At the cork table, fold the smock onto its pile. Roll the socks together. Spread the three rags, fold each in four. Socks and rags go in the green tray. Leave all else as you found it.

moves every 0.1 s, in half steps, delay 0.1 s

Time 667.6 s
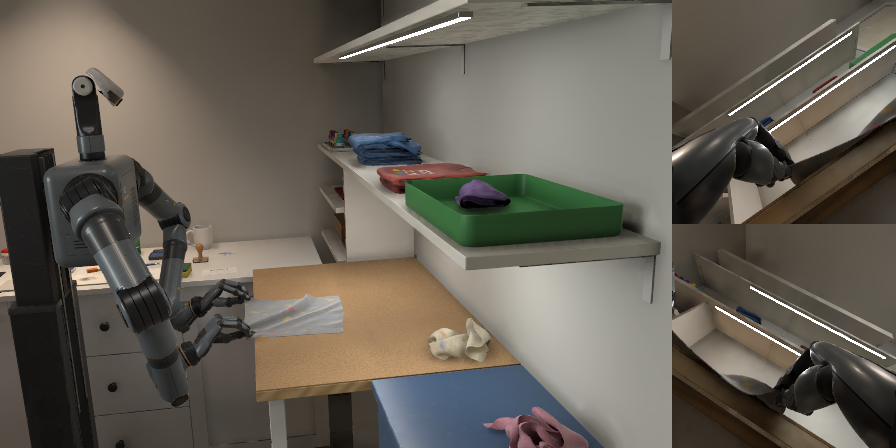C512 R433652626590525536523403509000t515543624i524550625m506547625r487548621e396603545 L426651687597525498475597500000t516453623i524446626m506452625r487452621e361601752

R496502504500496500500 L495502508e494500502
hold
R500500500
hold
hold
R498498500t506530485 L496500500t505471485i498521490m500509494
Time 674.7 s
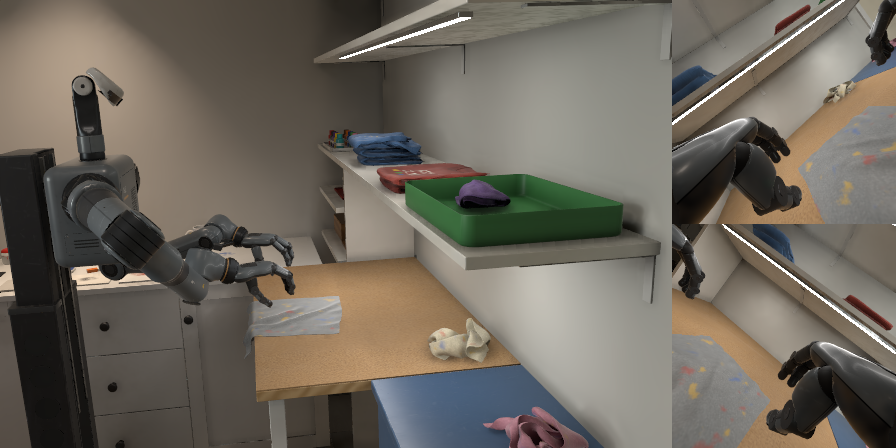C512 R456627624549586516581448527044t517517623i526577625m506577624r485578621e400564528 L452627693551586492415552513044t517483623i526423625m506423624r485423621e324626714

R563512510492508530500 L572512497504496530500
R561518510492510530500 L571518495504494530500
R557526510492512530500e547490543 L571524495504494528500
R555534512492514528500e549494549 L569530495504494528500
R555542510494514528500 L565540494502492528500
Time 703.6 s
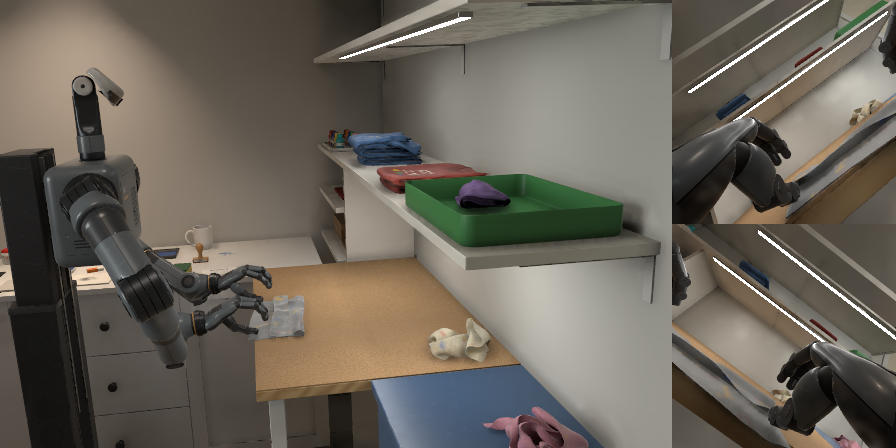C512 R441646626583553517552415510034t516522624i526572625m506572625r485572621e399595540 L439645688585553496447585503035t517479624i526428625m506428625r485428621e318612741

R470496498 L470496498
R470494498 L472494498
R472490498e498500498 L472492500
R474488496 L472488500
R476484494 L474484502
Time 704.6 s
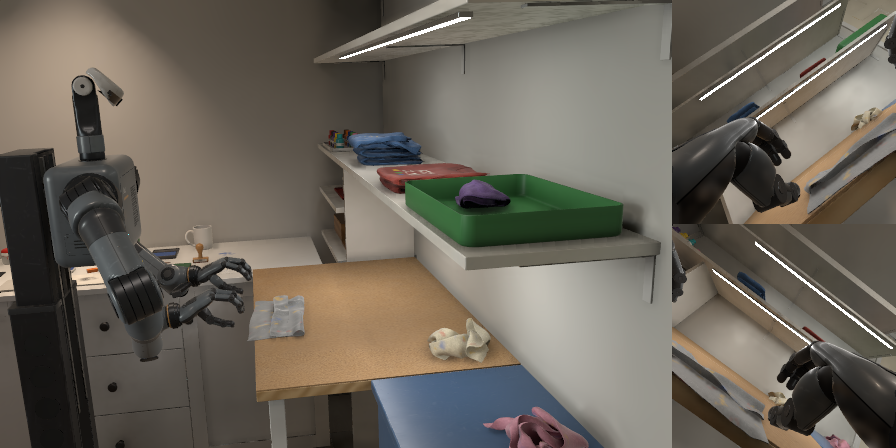C512 R427639624583553517552415510034t516522624i526572625m506572625r485572621e395595537 L424638689585553496447585503035t517479624i526428625m506428625r485428621e308602744

R490488497 L492488501
R492492497 L494490502
hold
hold
hold
R506498502500500504500t500502500i500499500m500499500r500498500 L504500498500500506500t500497500i500502500r500502500
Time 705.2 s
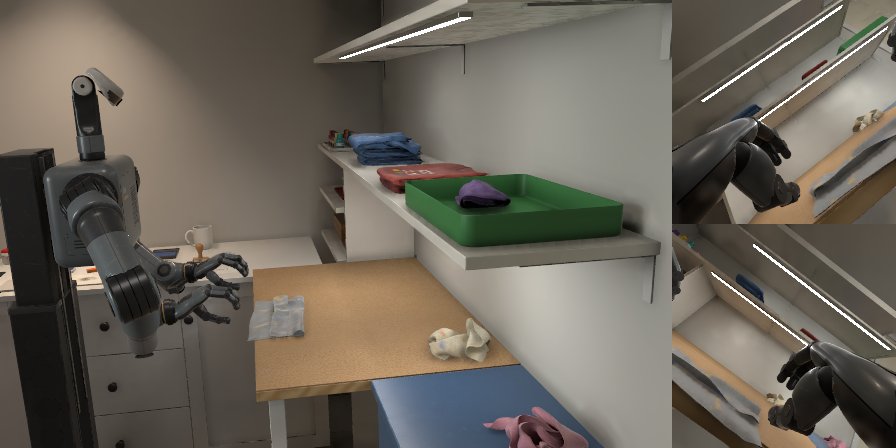C512 R425636623583553517552415510034t516522624i526572625m506572625r485572621e394594536 L422635689585553496447585503035t517479624i526428625m506428625r485428621e306600746

R510498503499498508500t501507499i500496499m500498499 L510498497501500510500t501493499i500504499m500502500
R516498505497498514500t500502500i500499500m500499500 L515498493501502516500t500498500i500502500m500501500
R522496507495498520500t501506499i500497500m500498500 L519498491503502522500t500495499i500503499m500502499
R528494508492498526500t500498500i500501500m500500501e517466491 L525496492502500528500t500502500i500499500m500501500
R531496510492496532500 L531492488502500530500
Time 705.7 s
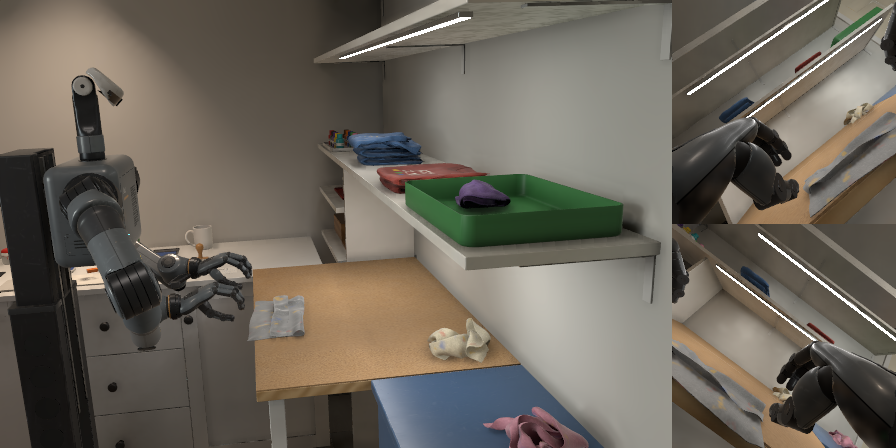C512 R428636624577562516561421513028t517526623i526570624m506570624r485570621e395591534 L425635688578563496437578504028t517475623i526431625m506429624r485429621e304602742

R533496510494496532500i500501500 L533490488502502528500e514538467
R531496510494498532500 L531492488502502530500
R531496512492500532500 L531498490502500532500
R531496512492500532500 L531502492502500534500
R529496510494498532500 L531500490502500534500
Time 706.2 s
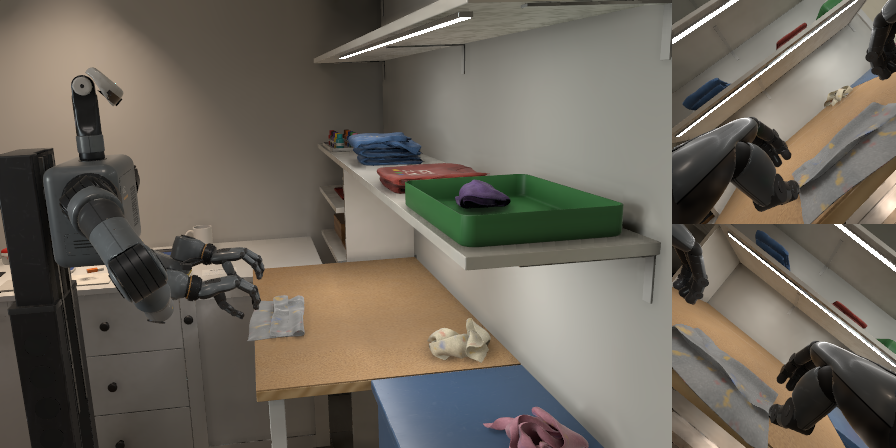C512 R436636627557581513579441518030t517524623i526570624m506570625r485570621e399581532 L432634685559580496420559506030t517476623i526430624m506430624r485430621e312610739

R529496510494500532500e524466504 L529498488504500534500
R529498510494502532500e528468508 L531498490504500534500
R527500512494502532500e527472514 L531500492502498536500
R527502510492502534500 L531500492502498534500
R527502510492504534500 L531502492502498534500
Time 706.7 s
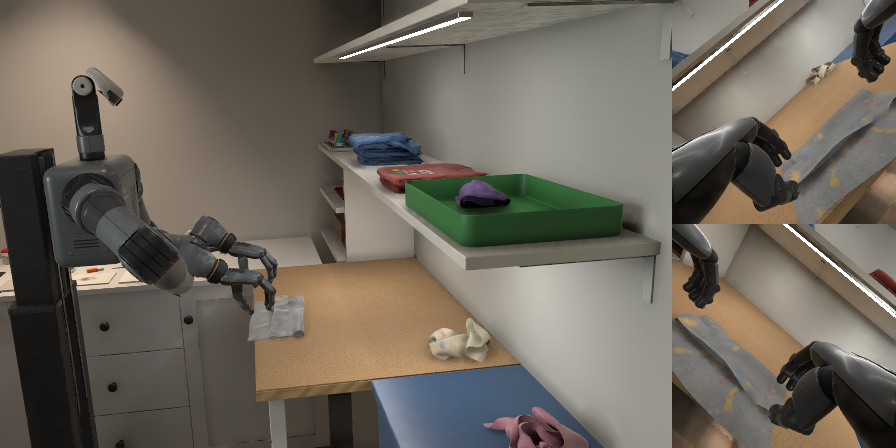C512 R443636629530595508593469521030t517524623i526570624m506570625r485570621e405573534 L440635683530595498405530507030t517476623i526430624m506430624r485430621e338611746

R527504510494504532500 L531504492502498534500e587500490
R527506510494504532500 L531506492502498532500e583496486
R525510510492504534500 L531508492502498532500
R523514510492504534500 L528512494502496532500
R518522507494504530500 L522522496502498530500
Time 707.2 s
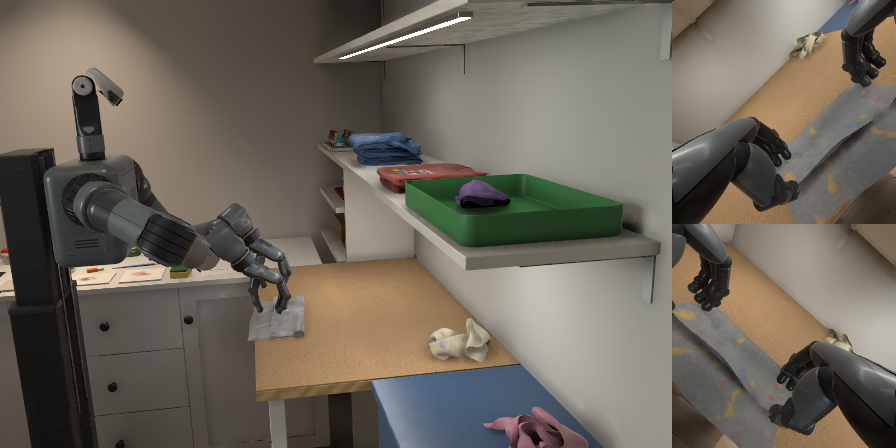C512 R450638632496600500598504519030t517524623i526570624m506570625r485570621e413568540 L448637680495600501400495506030t517476623i526430624m506430624r485430621e361611742

R512532505496504524500 L514534495500498524500
R506538502497502514500 L506538496501500516500
R502538500498500506500e507510513 L500538500
R498530498500500502500 L498530500500500502500
R498520500 L498522502
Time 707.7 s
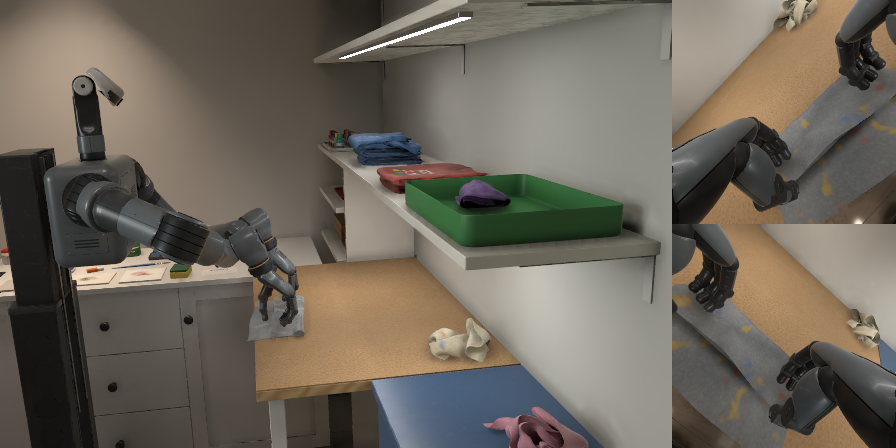C512 R453647633477597496596523516030t517524623i526570624m506570625r485570621e418569546 L451646679476597502403476505030t517476623i526430624m506430624r485430621e369612737

R498512498500500500500
L500504500
hold
hold
R498500500 L496498500
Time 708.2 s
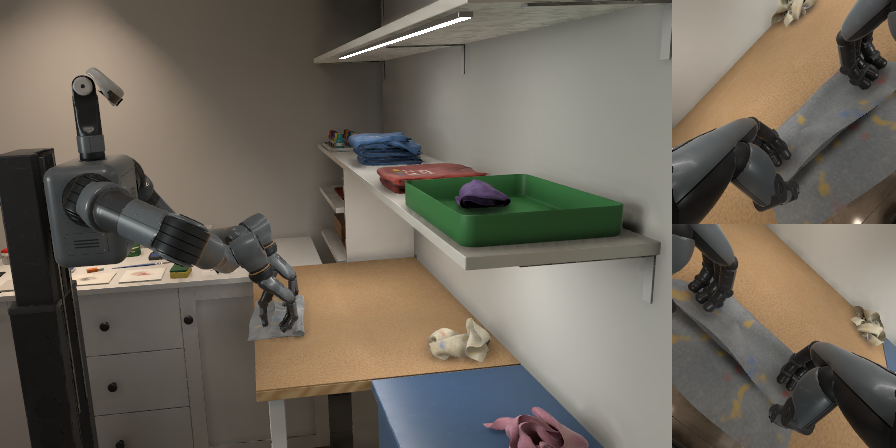C512 R452650633477597496596524516030t517524623i526570624m506570625r485570621e418570546 L450649680476597502403476505030t517476623i526430624m506430624r485430621e369612736

R494500500 L494498500
R490500499 L492500499
R488498499 L488500499500500498500
R486500499 L484498499
R482500501500500498500 L482498499
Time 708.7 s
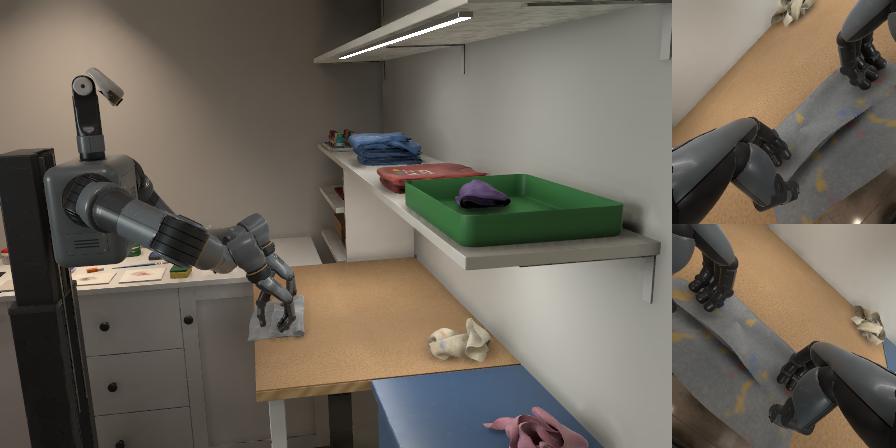C512 R450650633477597496596523516030t517524623i526570624m506570625r485570621e417570546 L449649679476597502403476504030t517476623i526430624m506430624r485430621e367613737

R480500501 L480500499498500498500
R480500499 L480500499
R480500499500500498500 L480498499500500498500
R480500499 L480500499
R480500499 L482500499
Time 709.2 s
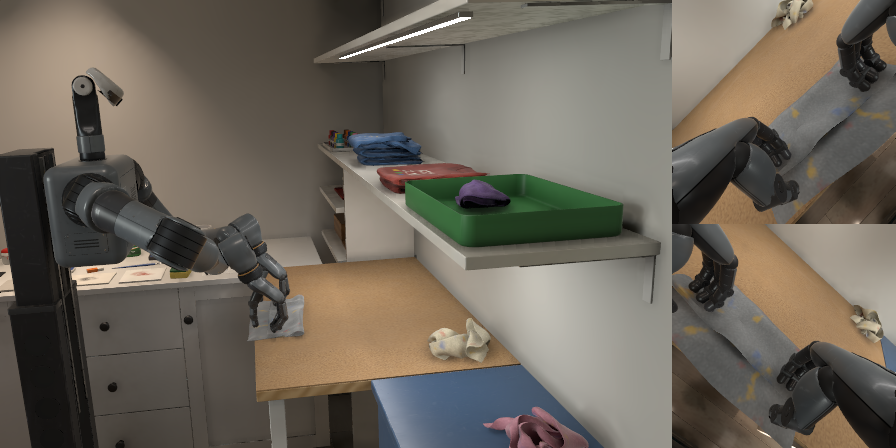C512 R445650633478598496596522516030t517524623i526570624m506570625r485570621e416571544 L443649679478598501403478505030t517476623i526430624m506430624r485430621e362613739

R480500499 L482500499500500498500
R484502499 L482500499
R486502499500500498500 L486500499
R488500497 L490500499
R492500497 L494500500
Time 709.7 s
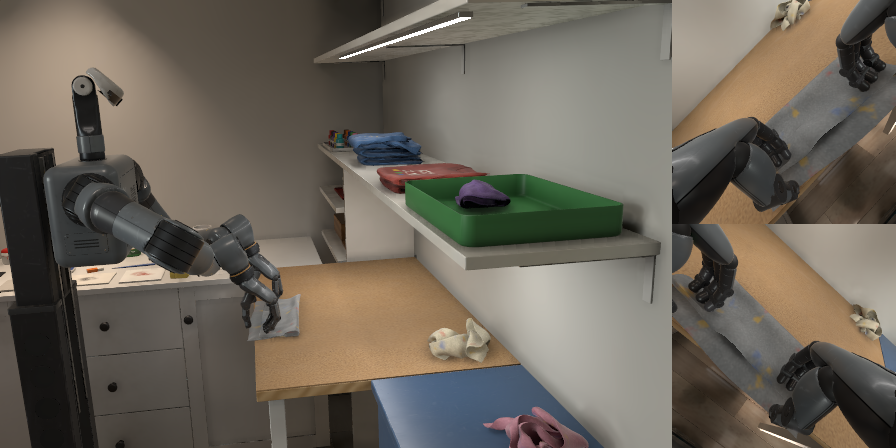C512 R441650633479598497596521516030t517524623i526570624m506570625r485570621e415573543 L439649679479598501402479505030t517476623i526430624m506430624r485430621e359614740

hold
hold
hold
hold
R500494500t500502500i500498500m500496499r500497500 L498496500500500498500t500499500i500502500m500503500r500503500
R500490500500500498500t500504500i500496500m500494499r500495500 L498492500500500496500t500496500i500504500m500505500r500505500
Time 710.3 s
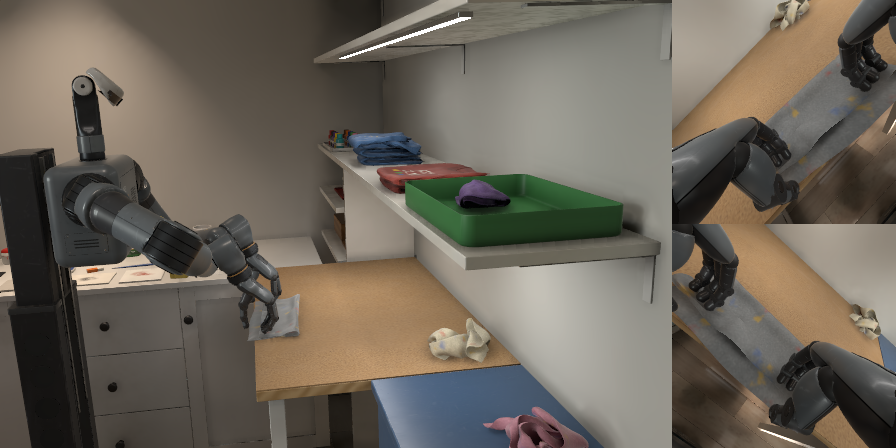C512 R440650633480598497597521516030t517524623i526570624m506570625r485570621e414573543 L438649679479598501402479505030t517476623i526430624m506430624r485430621e358614740

R500486500500500496500r500495500 L500486500498500496500m500505500r500505500
R500484500502500494500t500503500i500496500m500496500r500496500 L502482500498500494500i500504500m500505500r500505500
R506482500503500490500t500503500i500496500 L504482500499498490500t500497500i500504500m500503500
R510484501501500486500e500492496 L508484501499498486500
R516490499501502486500t500504499r500499500 L514490503501498486500t500497500
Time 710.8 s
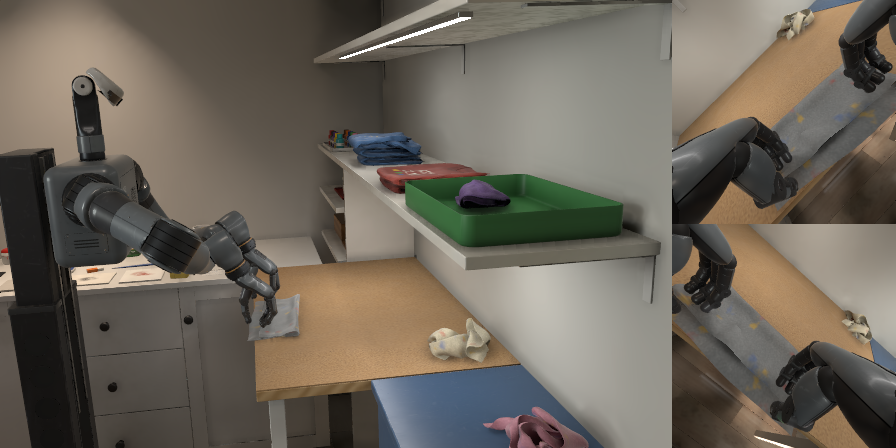C512 R441646633486599498598514516019t517529623i525564624m506564624r486564621e414572542 L439645679486599500401486504019t517472623i525436624m506437625r486437621e357613741

R522496499503502488500t500500501 L518496505501498488500i500502500m500501500
R524500500503502490500t500503500i500498500m500499500 L522500505501498490500t499500500i500500501m500499500
R526500498501502492500t501509498i500494499m500497499 L524502506499498490500t500498500i500501500m500501500
R526502500500502494500t500501500i500501500m500500501 L522502505499498492500t500499500i500499500m500499500
R526500500500502494500t500498500i500502500m500501500 L520502505500498494500
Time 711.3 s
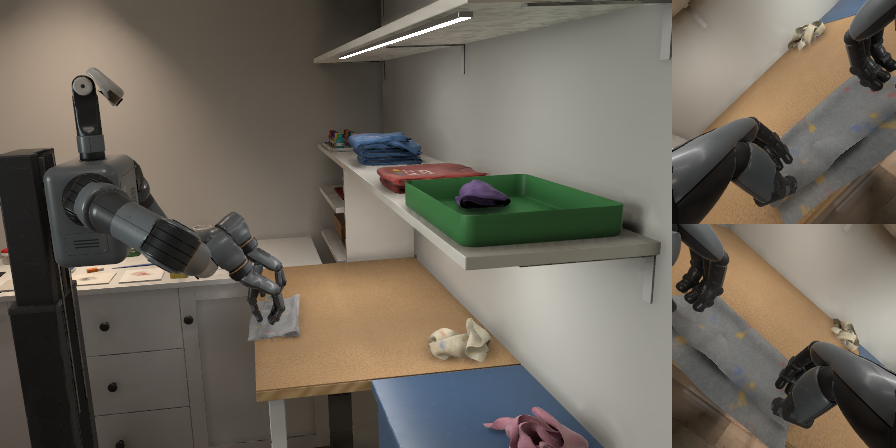C512 R447645632496600499599505515009t518535622i525560624m506562624r486563621e414572542 L445644680497600500400497502016t517470623i525438625m506437625r486437621e356613741

R522500499502502494500t499495501 L520500505i500499500e510496503
R518500499502502496500 L516502505500498496500e508496503
R514500499500502498500 L512500503
R510500501 L508500501
R504500500500500498500
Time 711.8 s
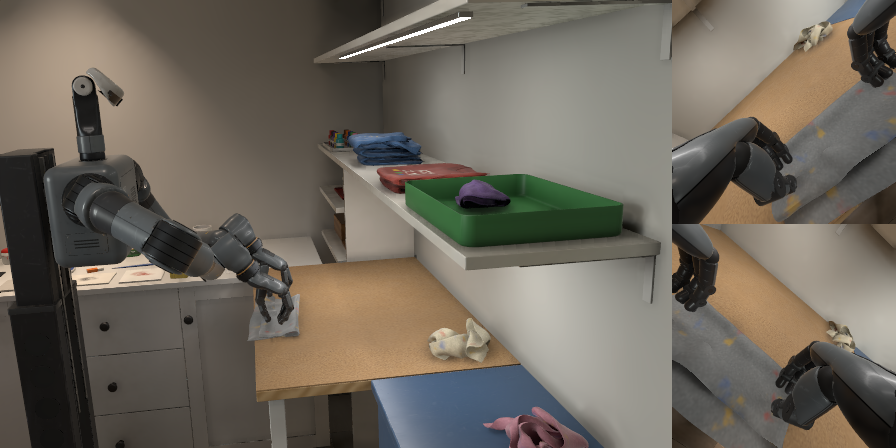C512 R453645632499600500599501513016t517531623i525563624m506563624r486563621e414572542 L449644681500600500400500501016t517469623i525437625m506436625r486437621e358613741

hold
L500500500
hold
hold
R500504500 L500502500
R500506500 L500506500500500498500
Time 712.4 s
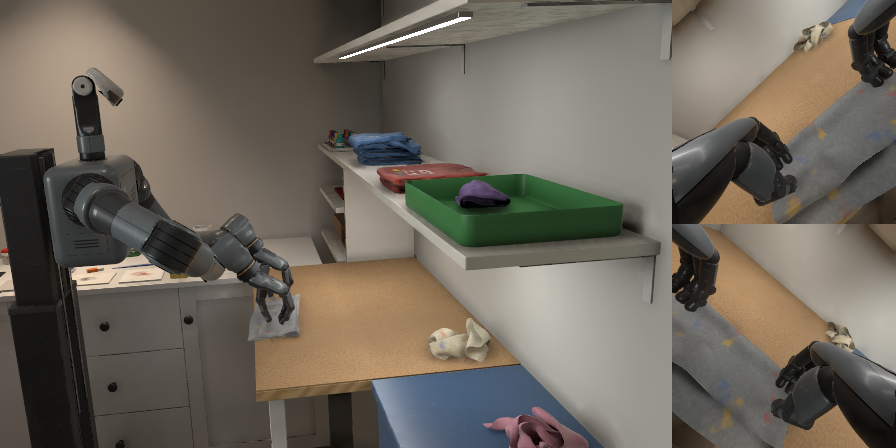C512 R453645632500600500599500513016t517531623i525563624m506563624r486563621e414572542 L450644681500600500400500501016t517469623i525437625m506436625r486437621e358613741

R500508500500500498500 L500510500
R500510500 L500512500500500498500
R500514500500500498500 L502514500
R502518500500500496500 L502516500500500496500
R502516500 L500516500
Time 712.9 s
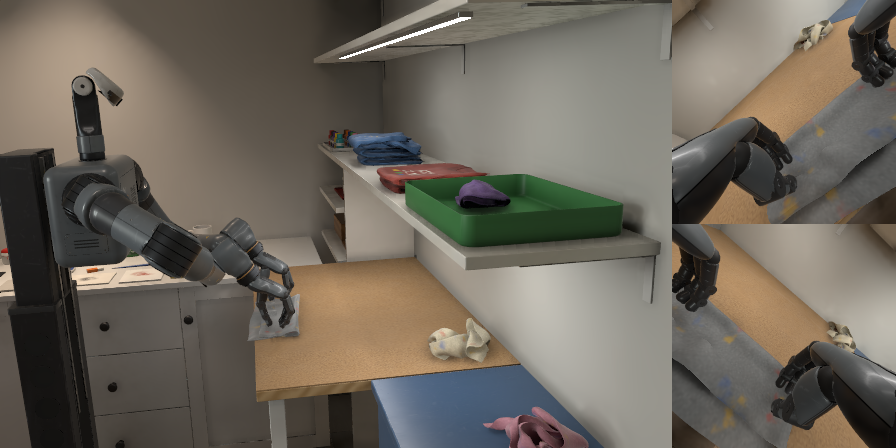C512 R453648632501600500599499513016t517531623i525563624m506563624r486563621e414574543 L450647681502600500400502501016t517469623i525437625m506436625r486437621e357614741

R502512500500500498500 L500512500
R500510500e502500502 L500510500500500498500
R500506498500500498500
R500502500 L500504500
hold
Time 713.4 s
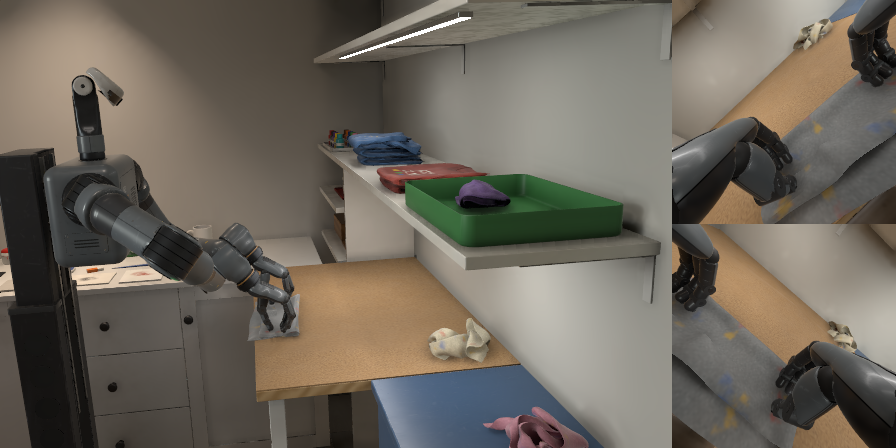C512 R454651632503600500599497513016t517531623i525563624m506563624r486563621e414576543 L450650681504600500400504501016t517469623i525437625m506436625r486437621e355614740

R500500500 L500500500
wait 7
Rt500493500i501506500m500506500r499506500 Lt500507500i501494500m500494500r499493500
Rt500488500i501512500m500512500r499510500 Lt500512500i501488500m500489500r499490500
Rt500483500i502516500m500514500r499515500 Lt500517500i502484500m500486500r499485500
Rt500485500i501515500m500514500 Lt500515500i501486500m500486500r499489500
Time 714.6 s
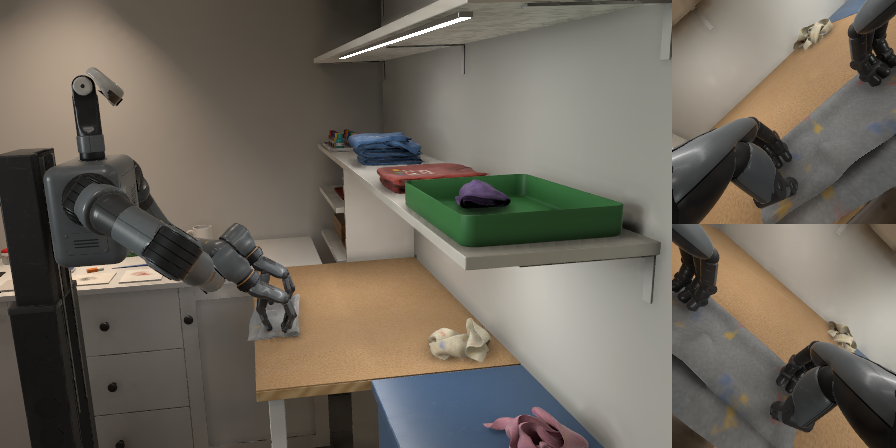C512 R454651632503600500599497513027t517525623i525568624m506569624r486568621e414576543 L450650681504600500400504500027t517475623i525431625m506431625r485431621e355614740

Rr499510500 Lr499490500
hold
Rm500502500
hold
hold
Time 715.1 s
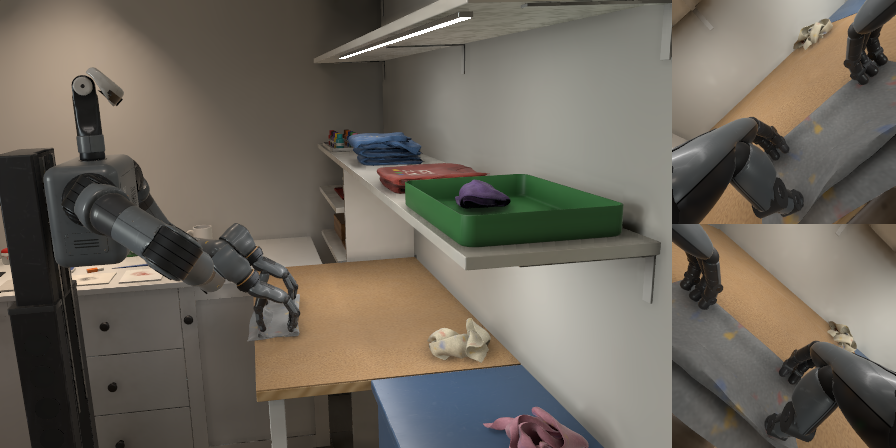C512 R454651632503600500599497513056t517510623i527583624m506583624r484583621e414576543 L450650681504600500400504500055t517490623i527418625m506417625r484417621e355614740

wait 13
R500502500500500502500t500495500i500505500m500505500r500505500 Lt500505500i500495500m500495500r500495500
Rt500489500i501510500m500511500r499511500 L498500498500502502500t500510500i501489500m500489500r499489500
R500500500500500504500t500483500i501514500m500515500r499516500 L498502498500502504500t500515500i501485500m500485500r499485500
R498502500t501481498i501514500m500518500r498517500 L500502500500500504500t500514500i501487500m500483500r498483500
R500502500500500504500t501484498m500516500 L500502500500500504500t500513499i501492500m500488500
R500502500t500494499m500508500 L500502500500500504500i501495500
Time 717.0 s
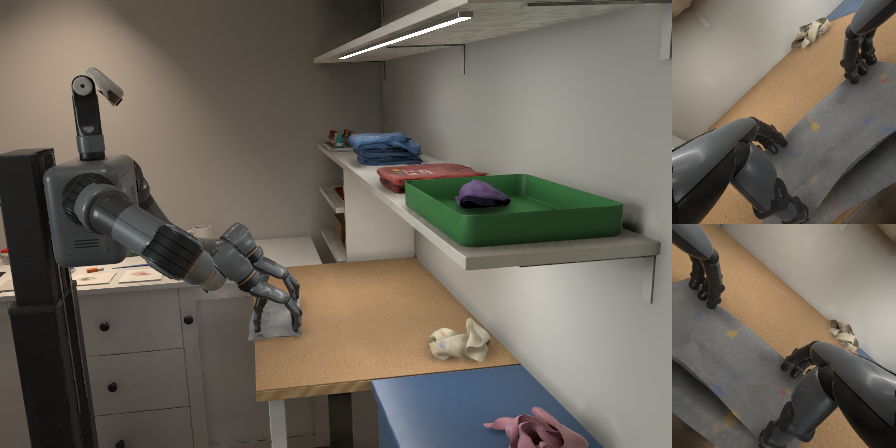C512 R453651632501600500599499513088t517494623i528598625m506598625r483599621e414576543 L450651681502600500400502501085t517504623i528403625m506402625r483402621e356614740

R500502500500500504500i500503500r500502500 L500504500500500504500i501493498
Ri500503500m500499500 L500504500502500504500i501494498m500499500
hold
Rt500501500m500498500 L498502500500500502500
hold
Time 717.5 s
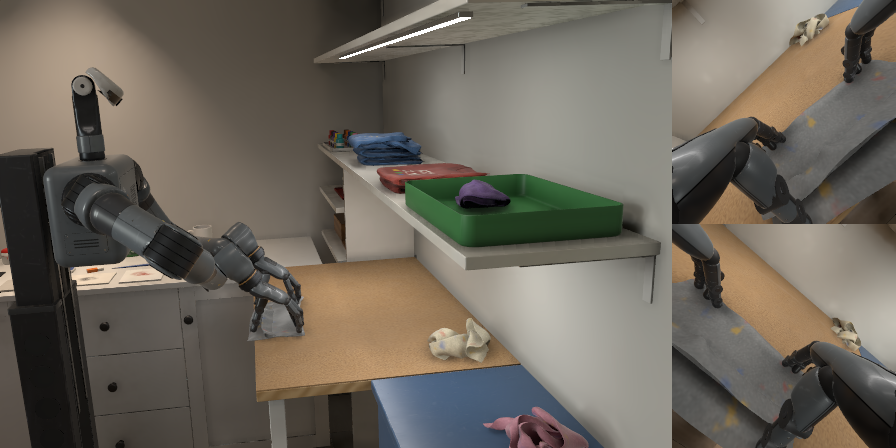C512 R453652632499600500599501513096t517488622i529604624m506607624r482605621e414575544 L450651681499600500400499501096t517511622i529396624m506395625r482396621e357614740

hold
Rm500497500
Ri500502499
Rm500497501
Ri500503499 Li500498499m500501500
hold
Li500498499
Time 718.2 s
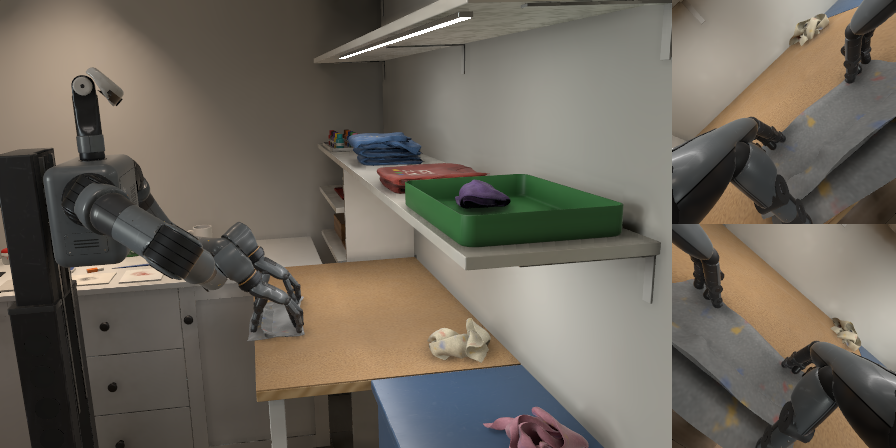C512 R453652632499600500599501513096t517489622i529602625m506605624r482605621e414575544 L450651681499600500400499501096t517511622i529395624m506394625r482396621e357614740

Ri500501500 Li500498499
Li500499500
R500500500m500497501 L502498500
R500498500 L502496500m500502500
R500494500 L500492500
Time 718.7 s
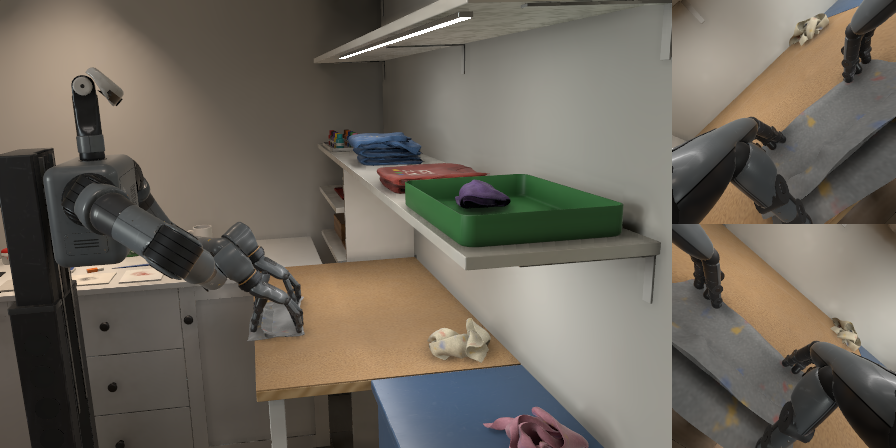C512 R453651632499600500599501513096t517489622i529605624m506605625r482605621e414575544 L450651681498600500400498501096t517511622i529396624m506395624r482396621e357614740

R500488500 L500488500m500501500
R500484500m500500499 L500486500500500498500m500499500
R500486500m500502499 L500486500
R500488500 L500488500
R500490500 L500490500
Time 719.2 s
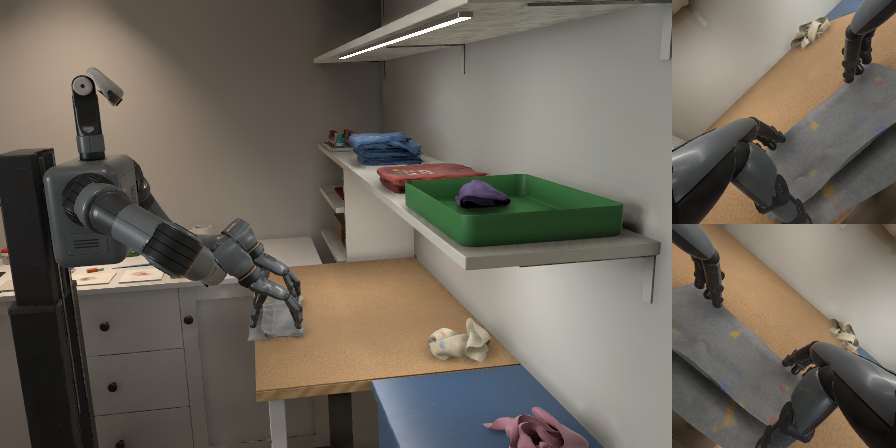C512 R453649632498600500599502513096t517489622i529605624m506603625r482605621e414574543 L450648681499600500400499501096t517511622i529396624m506395624r482396621e357614740

R502494500500500498500 L500494500
hold
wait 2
R498500500t500509501i499494501m500496500r500497500 Lt500497501i499505501m500504500r500503500
R498500502t500514501i499489501m500490500r501492500 L500498498t500492501i499511500m500509500r501508500
Rt500516501i499487500m500487500r501489500 L500498498500500498500t500488501i499513500m500513500r501511500
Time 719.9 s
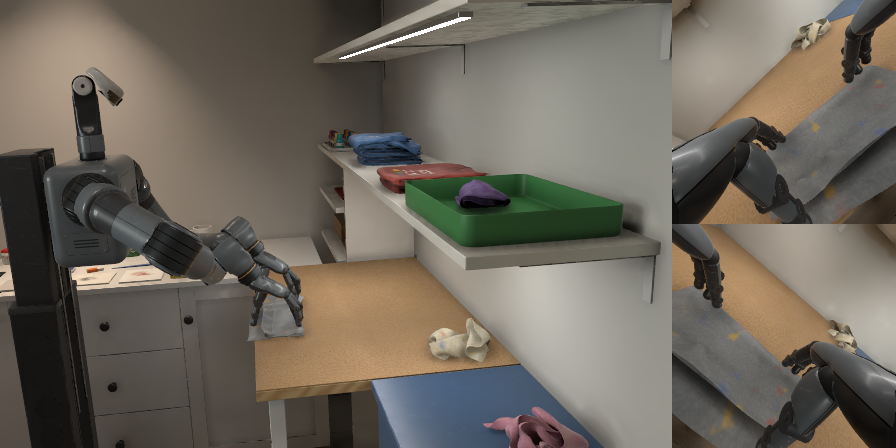C512 R453647632499600500599501513096t517491622i529603624m506604624r482604621e414573543 L450647681499600500400499501096t517511623i529397624m506396624r482396621e358613740

R500498502t500514500i499489499m500487500r501489500 Lt500488500i499510499m500513500r501511500
R500498502500500498500t500514500i499489500m500488500r501489500 L500500500t500489500i499511500m500512500r501511500
R498498504t500515500i499487500m500488500r501489500 Lt500489500i499513500m500512500r501511500
Rt500515500i499487500m500488500r501489500 L500498498t500486500i499513500m500512500r501511500
Rt500511500i499488500m500488500r501489500 L500498498500500498500t500488500i499512500m500512500r501512500
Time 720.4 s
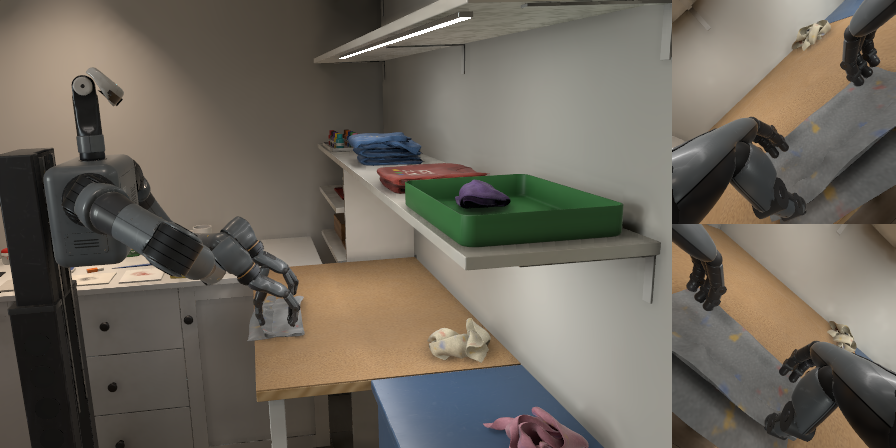C512 R453647633500600500599500513053t517514623i527583625m506584624r484587621e414574543 L450646681500600500400500501061t517493624i527417625m506415624r484413621e358614740

R500498502t500509500i499488500m500488500r501488500 Lt500490500i499512500m500512500r501512500
R500498504500500498500t500508500i499488500m500488500r501488500 Lt500491500i499511500m500512500r501512500
Rt500499500i500499500m500499500r501490500 L500498498t500491500i500505500m500511500r501512500
R498500502t501510497i500494498m500497499r501491500 L500498498500498498500t500490500i500505500m500505500r501506500
Rt500502500i500497500m500496500r500496500 Lt500499500i500502500m500501500r500505500
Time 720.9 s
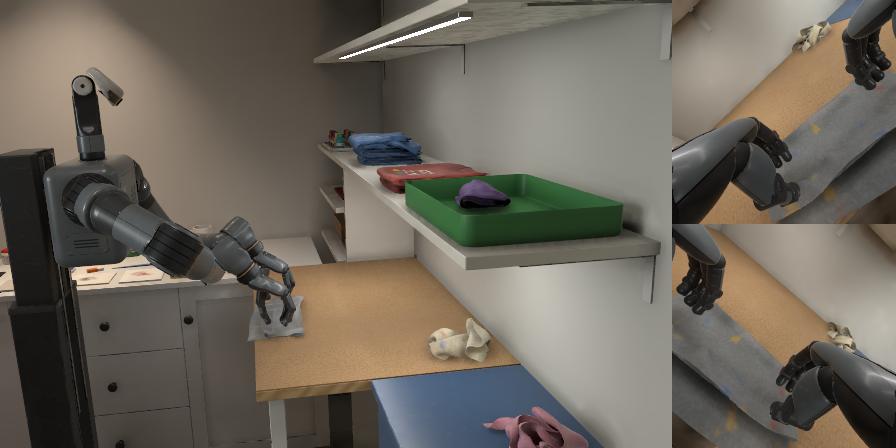C512 R453647634501600500599499513023t517528624i525566625m506568625r485569621e414574544 L450646680501600500400501501027t517477624i525434625m506434625r486432621e358614740

R498498502m500496500r500496499 Lt501490497i499509498m500503499
R498498504500498498500m500496501 L500498500t500497500i500501500m500502500
Rt500507498i500496499m500498499 L500498498t500492498i500503499m500502499
R500500502t500501500i500499500m500498500 Lt501487496i500506498m500503499
R500500502i500501500 L500498498500500498500t500501500i500499500m500499500
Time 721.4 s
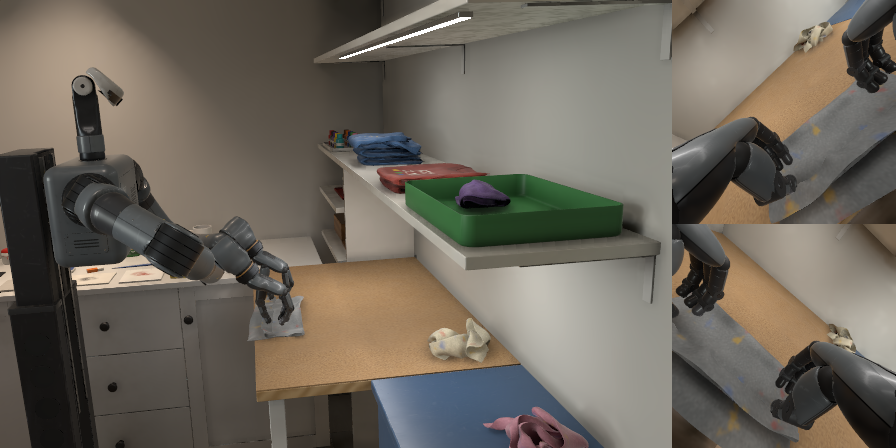C512 R453646634502600500599498514016t517531623i525562624m506564625r486563621e414574544 L450646680502600500400502501014t517468623i525439624m506437624r486437621e358614740

R498498504 Lt500498500i500501500m500501500
R498498504500500498500 Lt499508503i500494502m500498501
Rt500499500
L500498500498500498500
R500500502 L500498498
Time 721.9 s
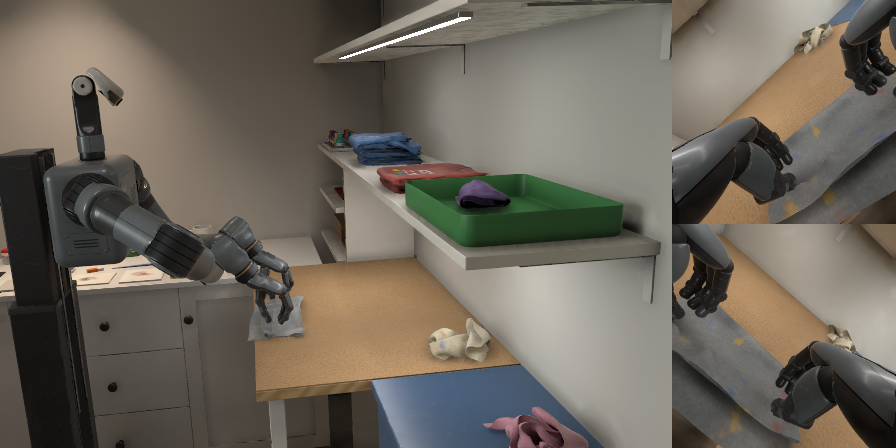C512 R452646635503600500599497514016t517531623i525563624m506563624r486563621e415575544 L450645680503600500400503500013t517467623i525438624m506437624r486437621e357614740

hold
R500498502
hold
R500500500500500498500
Re504494502
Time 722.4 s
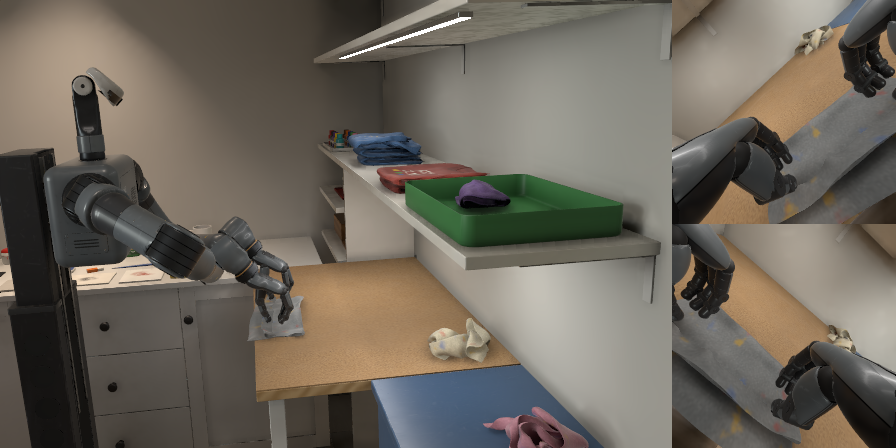C512 R452646635503600500599497514016t517531623i525563624m506563624r486563621e415575545 L450645680504600499400504500015t517469624i525437625m506437624r486437621e357614740

R498500500
hold
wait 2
R500502500 L500502500
R500504500 L500504500
R500506500 L500506500
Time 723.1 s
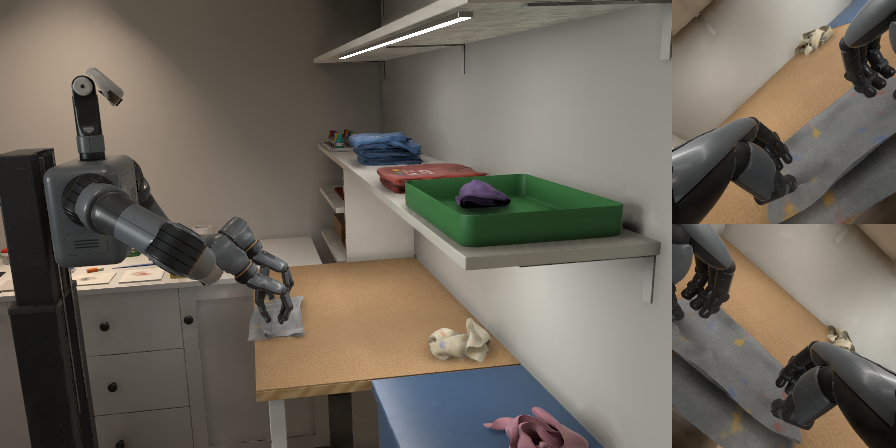C512 R452646635503600500599496514016t517531623i525563624m506563624r486563621e415574545 L450645680504600499400504500015t517469624i525437625m506437624r486437621e357614740

R500510500500502500500 L500510500
R500512500 L500514500502502500500
R500514500 L500514500
R500512500 L500512502
R500510500 L500510502
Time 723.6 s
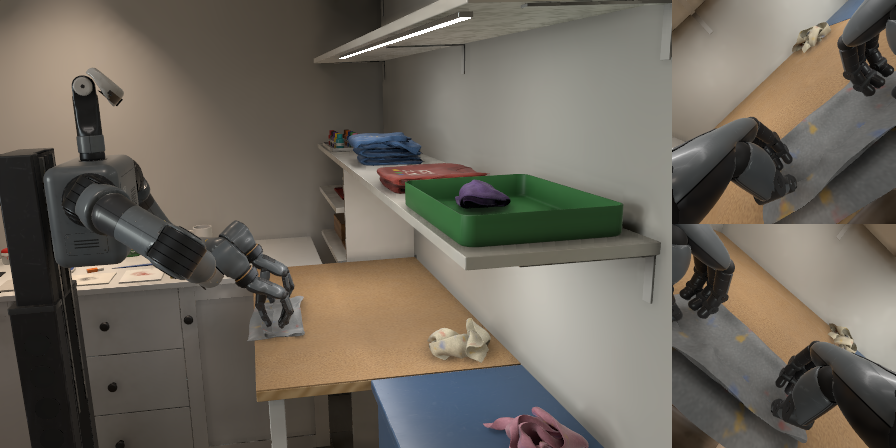C512 R452650635503600500599497513016t517531623i525563624m506563624r486563621e415576545 L450648680503600500400503501015t517469624i525437625m506437624r486437621e357615739

R502508500 L500508500
L500506500
R500502500
hold
hold
hold
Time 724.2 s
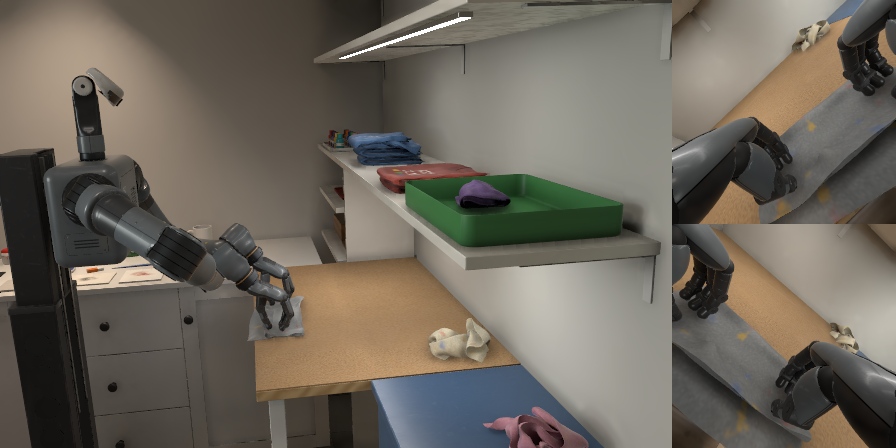C512 R452651635503600500599497513016t517531623i525563624m506563624r486563621e415577546 L450650680504600500400504501015t517469624i525437625m506437624r486437621e356615739

hold
L500502500
R500502500 L500504500
hold
L500504500
L500504500
Lt500501500
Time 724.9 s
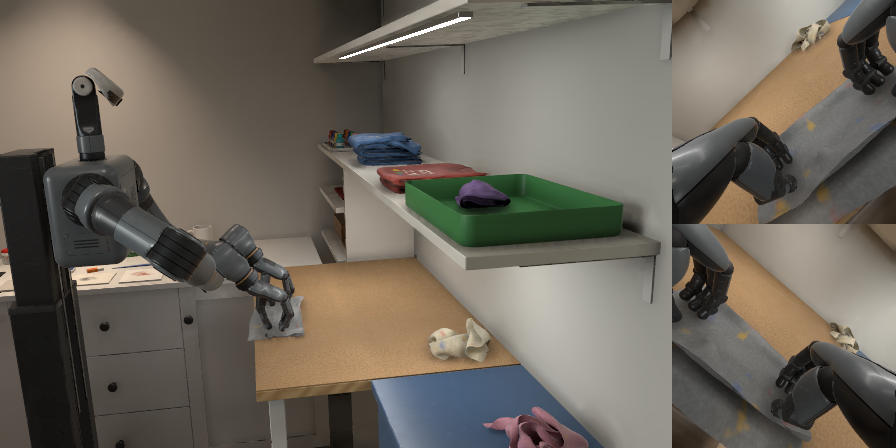C512 R452651635503600500599497513016t517531623i525563624m506563624r486563621e415577546 L450651680504600500400504501015t517469623i525437625m506437624r486437621e356615739

Rt500499501 L500504500
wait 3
Rt500493500i500505500m500506500r500506500 L498504500t500508500i501494500m500494500r499494500
R496502500t500485500i501511500m500511500r499510500 L496504500t500515500i501488500m500488500r499489500
R494502500t500477499i501515500m500514500r499514501 L492502499t501523500i502484500m500486500r499489500
R492502499t500472498i502517500m500515500r499513501 L490502499t501529499i502483500m500483500r499486500
R492502499t500469497i502518500m500517500r499515501 L492504499t501532497i502483500m500483500r498483500
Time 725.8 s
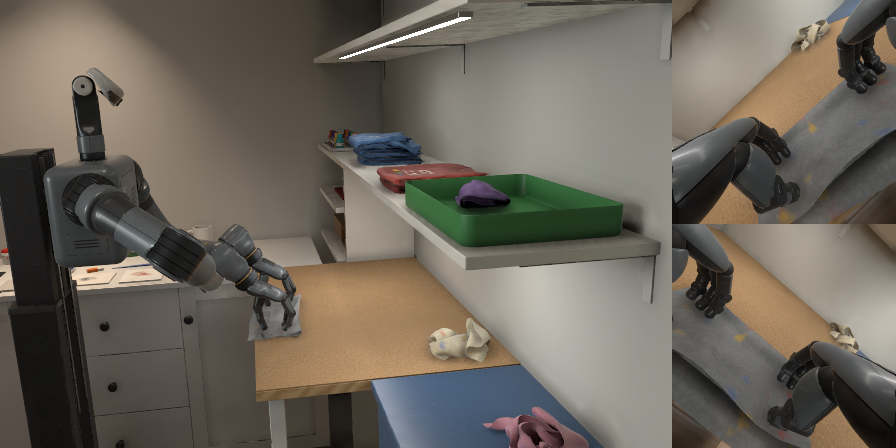C512 R452651635503600500599497513043t517516623i526576625m506575625r485575621e415577546 L450651680504600500400504501043t517483623i526423625m506424624r485426621e355615739

R492500499t500475496m500514500r499514500 L492506499t501527496m500487500
R494500500t500484497r499510499 L492504499t501519497r499491499
R494502500t500502501 L492502499t500508498
R494502500t500509503i500499500m500499500r500500499 L492502499t499493503i500502500m500502500r500503500
R494500500t500515504i500496500m500497500r501493500 L492502499t499482504i500505500m500504500r501507500
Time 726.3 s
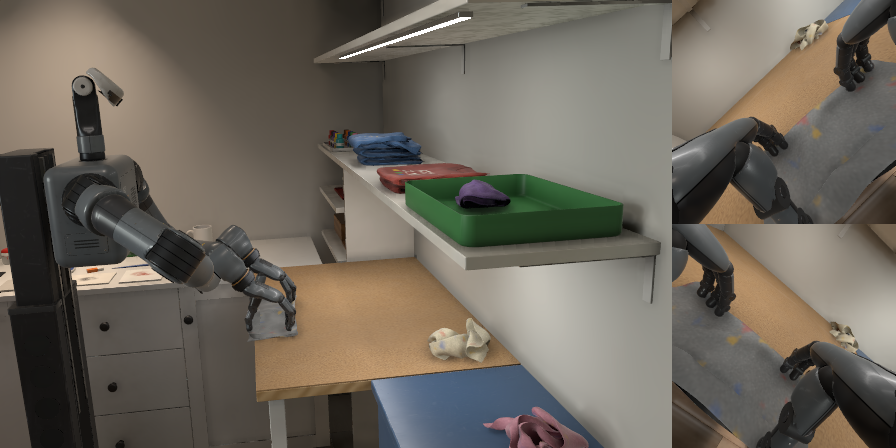C512 R450652635503600500599497513084t517491621i528591625m506591625r483591621e414578545 L448651679503600500400503501087t518513620i528410625m506409624r484410621e354615739

R494500500t500516503i499493501m500496500 L494502500t499476504i499508500m500506500
R494502500t500516502i499492501m500496500 L496504502t500476502i499508500r500503500
R496502500t500511501i500495500r500497500 L496506502t501482501m500504500r500502500
R498502500t500505500i500499500 L498506502t501489500m500503500r500503500
R498504500t500502500m500499500r500498500 L498506502t501503499i501490500m500494500r499493500
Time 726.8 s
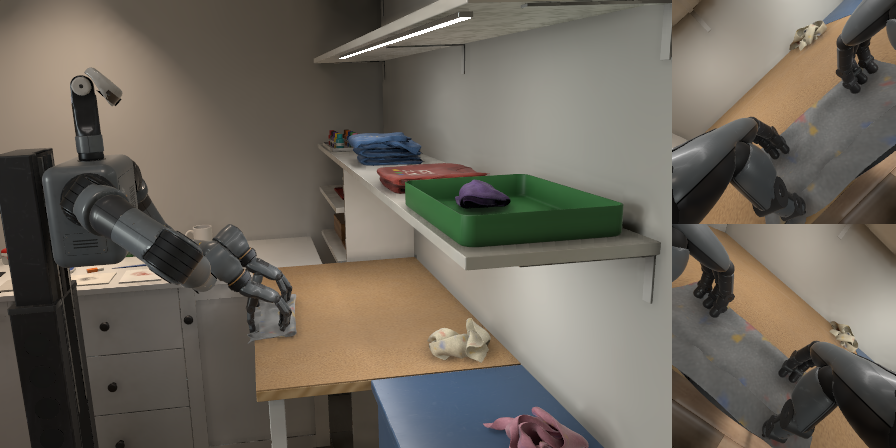C512 R448651635503600500599497513062t517506625i527583625m506586625r484584621e414578545 L445651679503600500400503501061t516495624i527419625m506415625r484416621e353615740

R498504500t500500499m500499500r500498500 L498504502
R496502500r500498500 L496504500t501506500
R494502500t500499500m500499500r500498500 L492504499r500497500
R492500499t500499500m500498500r500497500 L490504499t500505500
R492500499 L492502499
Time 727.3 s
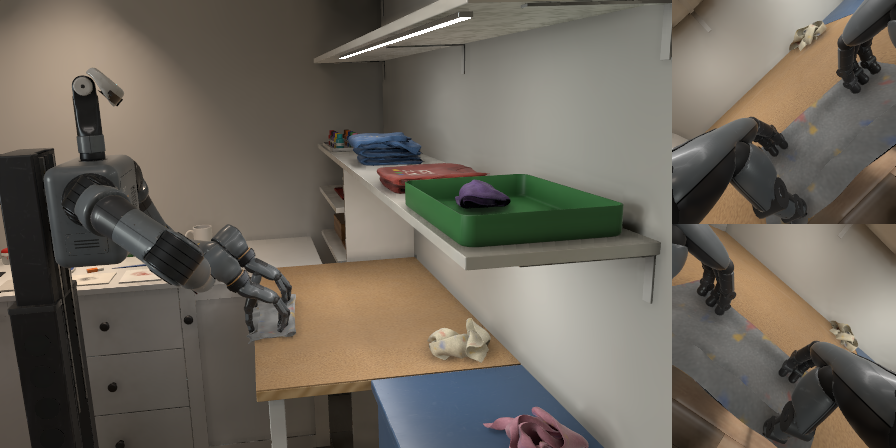C512 R446652635503600500599497513062t516507624i527584625m506585625r484580621e414579545 L444651679503600500400503501072t517498624i528409625m506409625r483409621e351615740

L494502500
R498502502 L498504500
hold
hold
L500502500t500499500
Rt500499500
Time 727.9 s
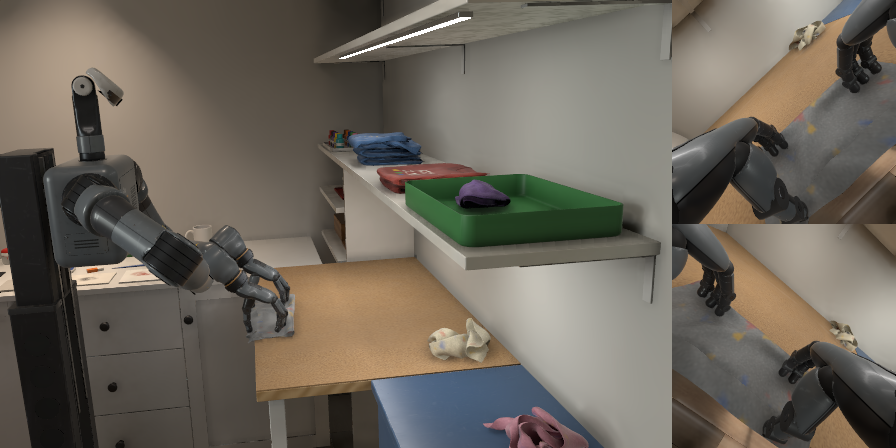C512 R445652635504600500599496513061t516506624i527584625m506584625r485579621e413579545 L443651679503600500400503501074t517500623i528409625m506409625r483409621e350615740

Lt500498500
hold
Lt500498500
R500502500500500502500t501498500i500502500m500502500r500502500 Lt500504500i501494500m500493500r499494500
Rt500492500i501509501m500509501r499511501 L500502500500500502500t501510500i501489500m500486500r499489500
R500500500500500504500t500486499i502516500m500518500r498522501 Lt501514498i501491500m500481499r499490500
Rt500486499i502517499m500519500r498520500 L502502502500500502500t501511498m500483499r499492500
R502502500500500504500i501514497m500517499r499513499 L502502500500500504500t500504499i500497499m500488498
R502502500500500504500i501506498m500511498r499507499 L500502500500500504500t499500500i500497499m500494499
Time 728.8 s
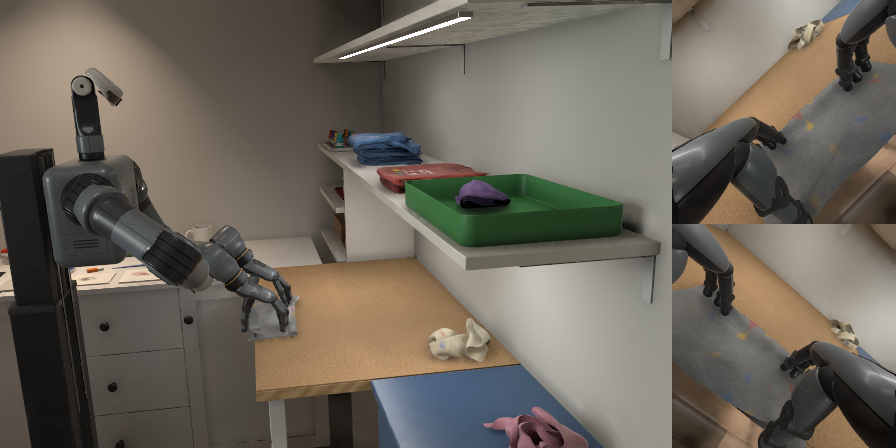C512 R445652635502600500599498513090t516493623i528599626m506599625r483598622e413579545 L443651679502600500400502501096t518512622i529398625m506392624r482398621e351615740

R500502498500500504500m500509499 L500502500500500504500t499498501i500496499m500504501
R500502500500500504500t500499500 Lm500507501
R500502500500500504500m500503500 L500502500500500504500m500508501
Rm500501500 Lm500508501
R500502500500500504500m500499500 L498502500500500504500i500501500m500508501
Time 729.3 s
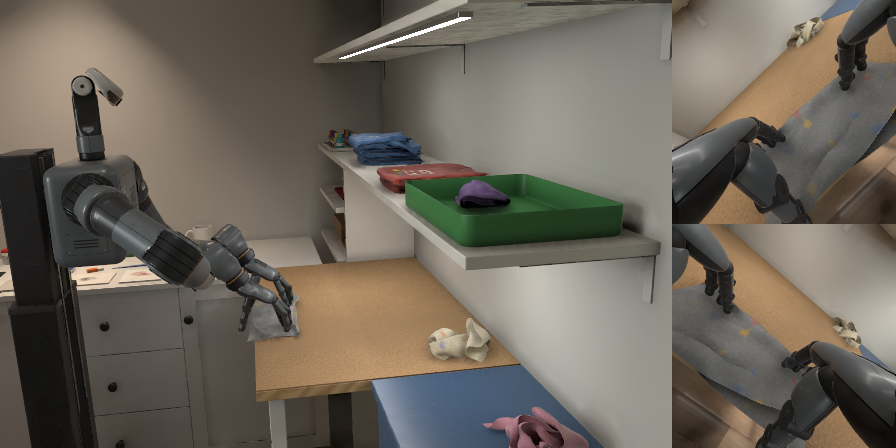C512 R445652635499600500599501513096t517489622i529602625m506610624r482605621e414578545 L443651679500600500400500501096t517512622i529394624m506390624r482395621e352615740

R500502500498500506500i500504499 L498502500500500506500
Rm500497500 Li500501500m500507501
Ri500504499m500496501 Lm500507502
Rm500495501
hold
